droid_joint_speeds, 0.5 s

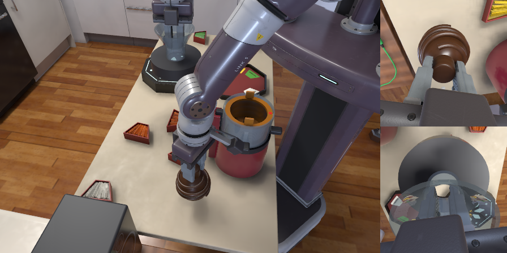R joints 13 4 26 114 0 37 -62, 359 -259 305, -1 0 -100, 76 -66 -1, 18. L joints -23 51 15 79 0 34 -48, 491 7 149, 0 0 -100, -94 -33 0, 31. Torso joints 782. Base. Camera 709 297 678, -40 -56 -72, -81 58 0

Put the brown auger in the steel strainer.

[0.00, 0.00, 0.00, 0.00, 0.00, 0.00, 0.00, 0.77, -0.07, -0.58, -0.08, 0.32, 0.00, 0.34, 0.07, 0.78, 0.000, 0.000, 0.000, 0.000]
